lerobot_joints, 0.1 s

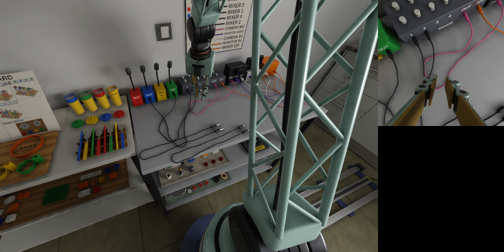R joints 9 23 120 -8 31 34, 671 -132 105, 10 -9 -99, -59 -80 2, 25. Torso joints 29. Base. Head -22 47. Camera 54 180 607, 63 -25 -74, -37 -93 0
{"j1.pos": 9.4, "j2.pos": 23.0, "j3.pos": 119.8, "j4.pos": -8.4, "j5.pos": 31.0, "j6.pos": 34.0, "grip.pos": 14, "t1.pos": 28.7, "forward.pos": 0.0, "left.pos": 0.0, "turn_left.pos": 0.0, "pan.pos": -21.9, "tilt.pos": 47.5}

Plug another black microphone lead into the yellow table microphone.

{"j1.pos": 9.1, "j2.pos": 21.6, "j3.pos": 122.4, "j4.pos": -12.2, "j5.pos": 31.1, "j6.pos": 46.3, "grip.pos": 14, "t1.pos": 28.7, "forward.pos": 0.0, "left.pos": -0.1, "turn_left.pos": 0.0, "pan.pos": -21.9, "tilt.pos": 47.5}
